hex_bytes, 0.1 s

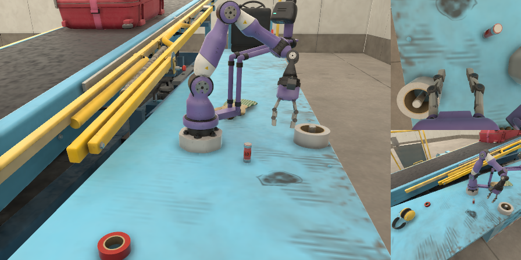R 275 342 925, -13 94 -31, -98 -8 17, 44. Camera 1186, 0 36 93, 100 1 0

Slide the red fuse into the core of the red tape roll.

8E991189E7C58D28F8683
